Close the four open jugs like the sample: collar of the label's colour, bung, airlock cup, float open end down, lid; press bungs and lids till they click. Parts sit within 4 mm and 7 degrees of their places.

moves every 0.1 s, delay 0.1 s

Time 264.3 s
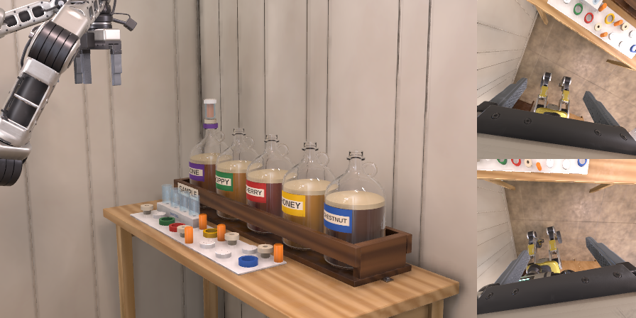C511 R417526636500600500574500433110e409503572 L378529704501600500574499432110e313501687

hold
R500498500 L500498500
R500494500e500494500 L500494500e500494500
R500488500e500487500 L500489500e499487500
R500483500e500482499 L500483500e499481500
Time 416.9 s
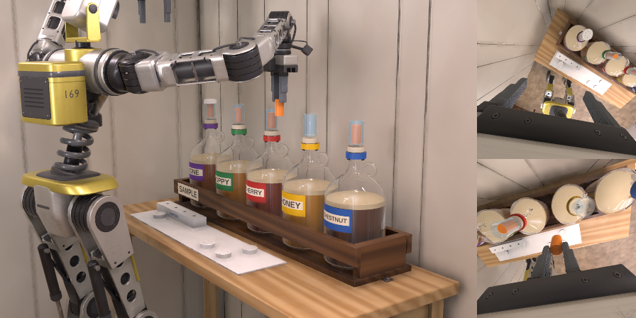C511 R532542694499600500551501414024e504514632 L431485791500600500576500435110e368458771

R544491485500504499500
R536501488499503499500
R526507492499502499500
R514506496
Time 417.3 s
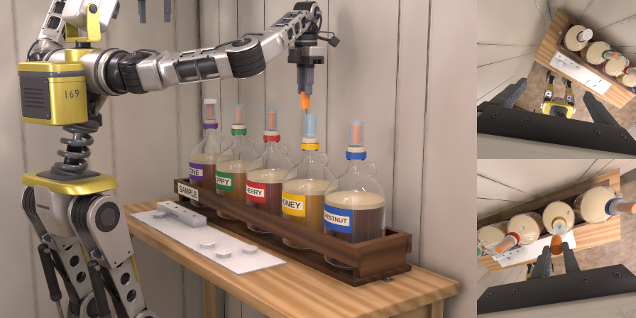C511 R548539688499600500547501412024e506512636 L431485791500600500576500435110e368458771

R505503498500501499500
hold
R500500500
R500501501
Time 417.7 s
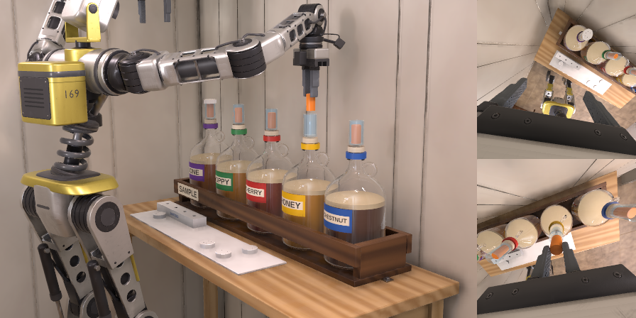C511 R551540687500600500546500411024e506512637 L431485791500600500576500435110e368458771

R500505501
R499510501
R499515500
R500518500
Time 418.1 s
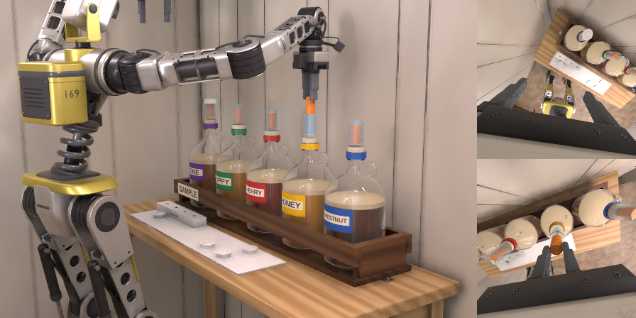C511 R550543687500600500546500411024e506513637 L431485791500600500576500435110e368458771

R500518500
R500516500
R500512500
R500508500
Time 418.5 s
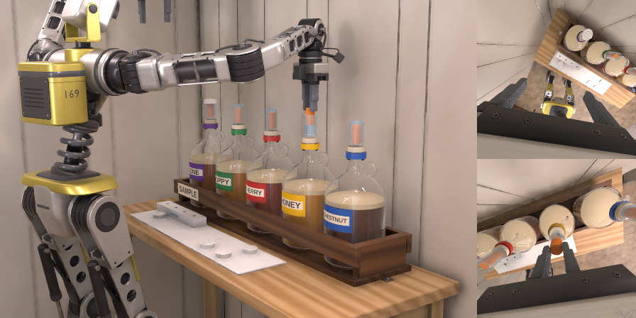C511 R551550687500600500546500411024e505515635 L431485791500600500576500435110e368458771

R500504500
R500501500500500500516
hold
hold
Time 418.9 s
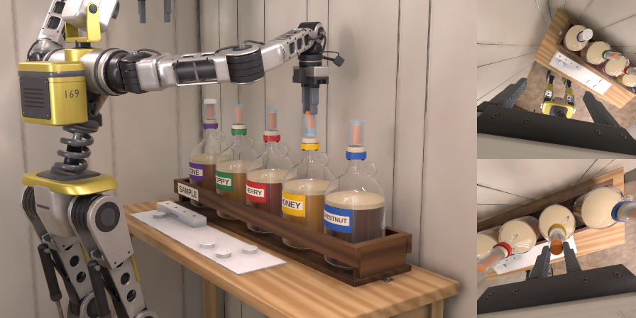C511 R550552687500600500546500411039e505515634 L431485791500600500576500435110e368458771

hold
hold
hold
R494494501
R485488503
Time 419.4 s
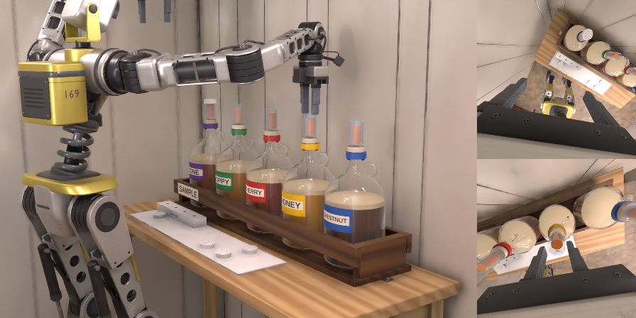C511 R550551687500600500546500411040e505515634 L431485791500600500576500435110e368458771

R473487507
R463492511500499500518
R457504514
R457517515500498501500
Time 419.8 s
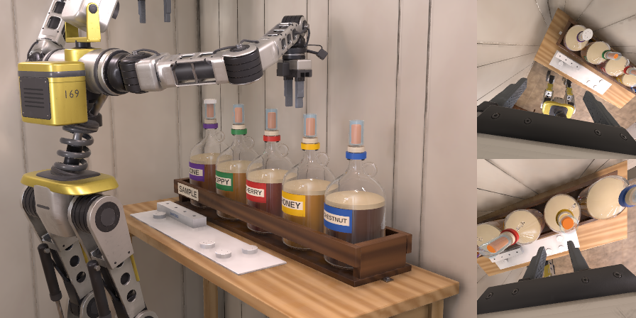C511 R537547691501600500547500412056e504515632 L431485791500600500576500435110e368458771

R460528515500498501500
R463534513500498501500
R467538512500497501500e498503497
R470541510500497501500e498503498
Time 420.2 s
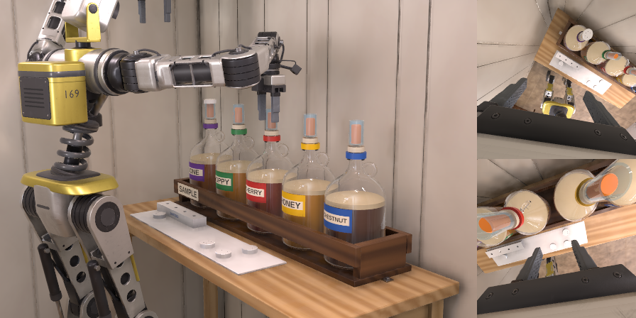C511 R520560697500600500549500413058e503518629 L431485791500600500576500435110e368458771

R472543509e500504500
R473543507501498500500
R474544505501497500500
R476545504500497500500
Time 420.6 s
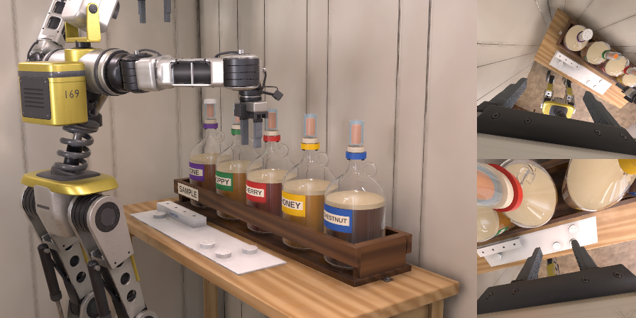C511 R508579701500600500552500415058e503519629 L431485791500600500576500435110e368458771

R477545503500497501500
R477546501500497501500
R477546499500497500500
R477545497501497500500
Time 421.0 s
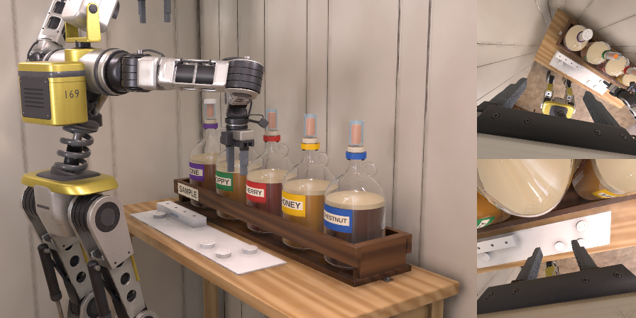C511 R498599702500600499556500417058e505523633 L431485791500600500576500435110e368458771

R478545494501498500500e504509512
R478545492500498500500e504512513
R478544490500498500500e503515512
R478544486500498500500
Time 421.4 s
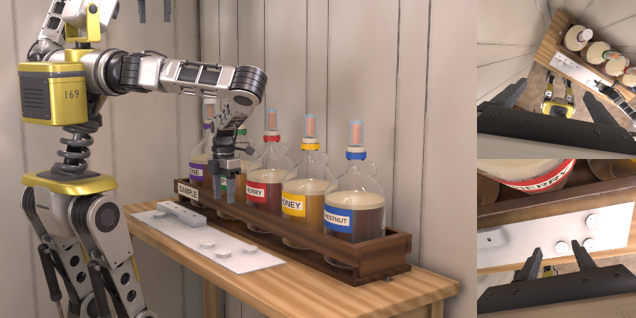C511 R488619699500600499559500419058e507528638 L431485791500600500576500435110e368458771

R479540484501498500500
R480536483501498500500
R484528484500498500500
R489519488
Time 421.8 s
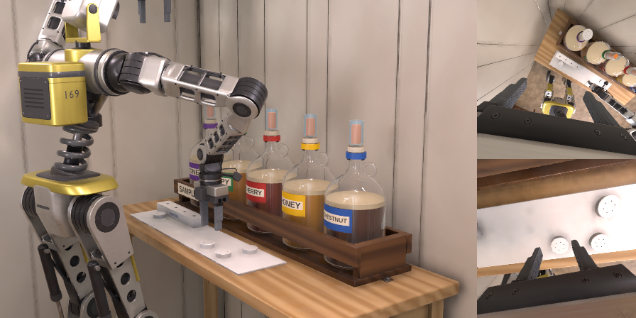C511 R479636692500600500562500421058e506536642 L431485791500600500576500435110e368458771

R494509493
hold
hold
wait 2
R501510500
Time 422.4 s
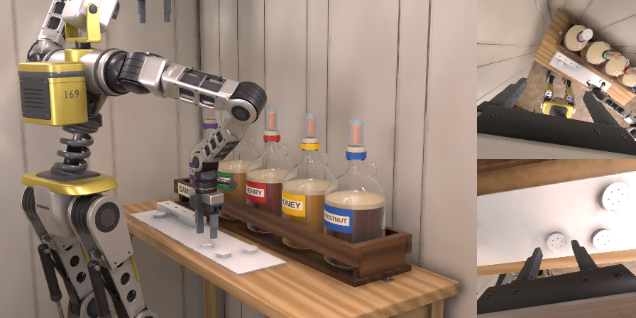C511 R477640690500600500562500422058e506539642 L431485791500600500576500435110e368458771

R501519499
R500518500
R500512500
R500506500
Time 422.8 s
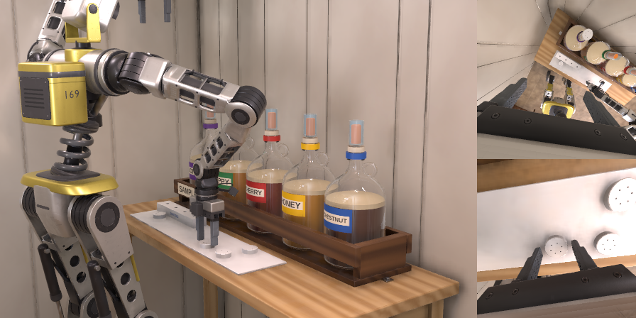C511 R477646689500600500562500422058e506542644 L431485791500600500576500435110e368458771

hold
hold
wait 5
R500499500500500500477
hold
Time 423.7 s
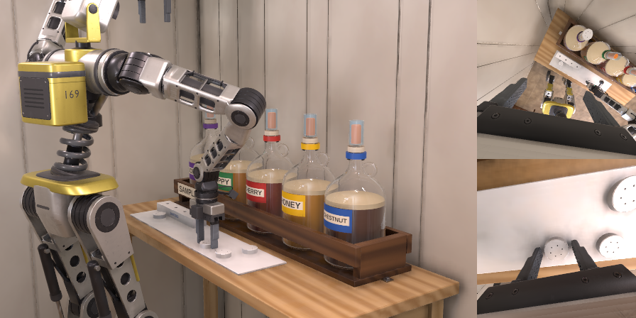C511 R477647689500600500562500422058e506543645 L431485791500600500576500435110e368458771

hold
hold
R500495501
R501486503
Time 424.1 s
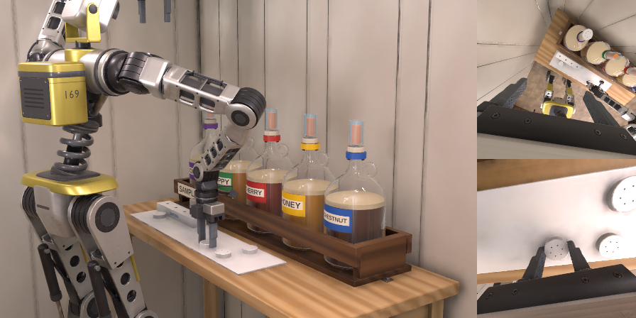C511 R477647689500600500562500422044e506543645 L431485791500600500576500435110e368458771

R502476510500499500500e503488499
R503466519e505484503
R504460524500499500500e505484504
R505456526500498500500e504485505
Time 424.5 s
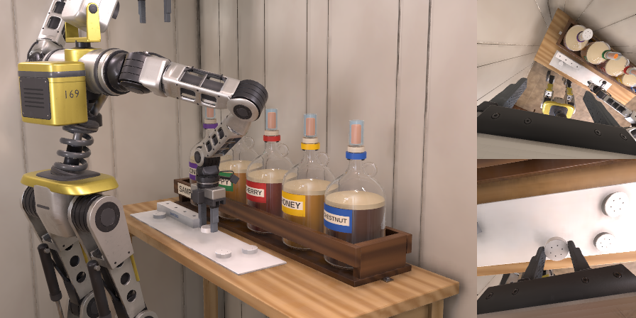C511 R478634695500600500563500422044e507538644 L431485791500600500576500435110e368458771

R505454526500498500500e504484506
R505453525500498500500
R505453525500498500500
R505453524499497500500
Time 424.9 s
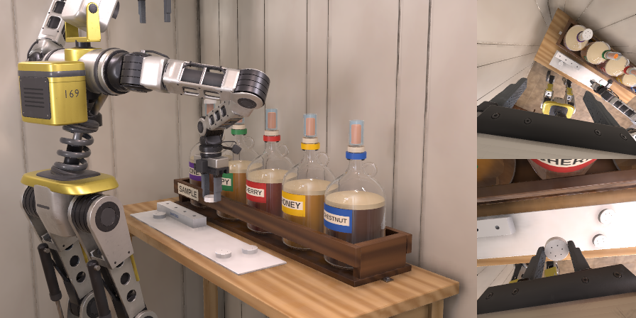C511 R480614706500600500565500424044e509531646 L431485791500600500576500435110e368458772

R505452524499497500500
R505452524500498500500
R505452523500498500500e504481514
R506453523500497500500e502479517
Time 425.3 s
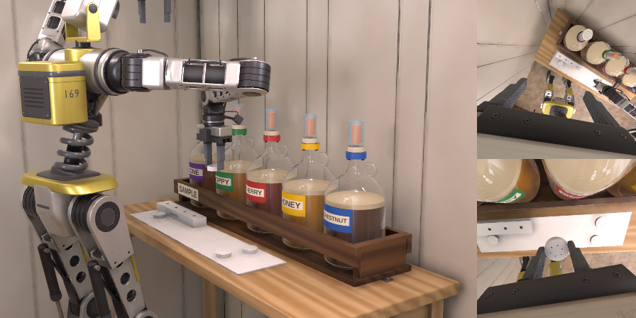C511 R482593717500600500568500427044e510524651 L431485791500600500576500435110e368458772

R506453524500497500500e502481517
R507453524500497500500e500481520
R508453525500497500500
R508454526500498500500
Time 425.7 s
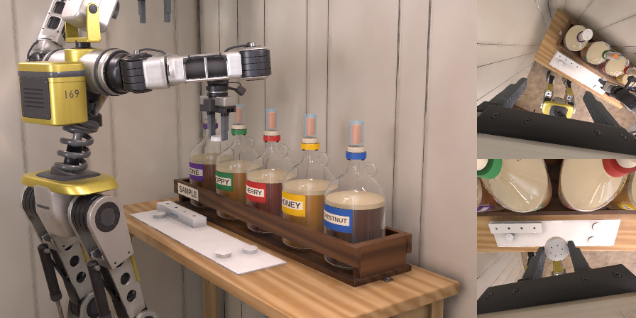C511 R485572727500600500572500430044e511515659 L431485791500600500576500435110e368458771

R509456528500498500500
R511458531500497500500
R514463535500497500500
R516470540500498500500e491483537
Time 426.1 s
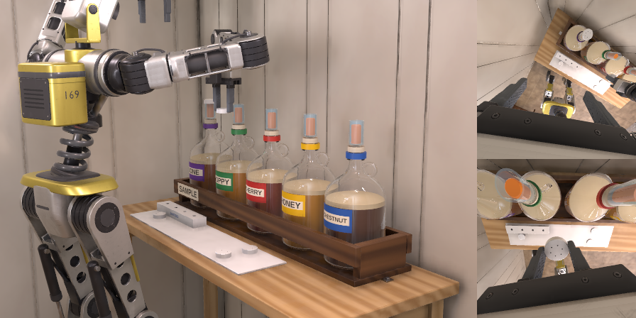C511 R490553740500600500574500433044e510508669 L431485791500600500576500435110e368459771

R518481543500498499500
R519494543
R517504538501499499500
R514509529501498500500
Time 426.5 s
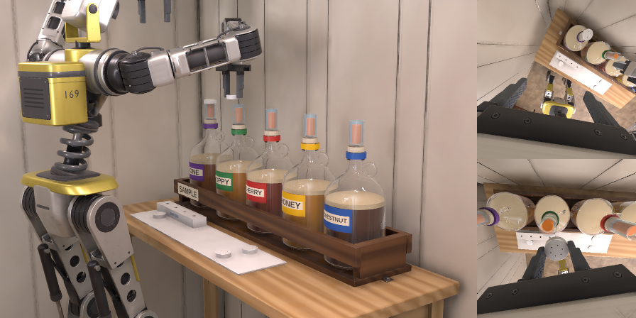C511 R497546758500600499576500435044e505503686 L431485791500600500576500435110e368458771

R509509518
hold
hold
hold
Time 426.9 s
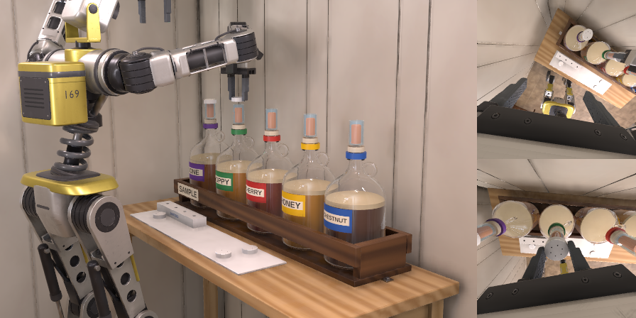C511 R500548765499600500577500436044e503505694 L431485791500600500576500435110e368458771

hold
R500504500
R500509500
R500511500
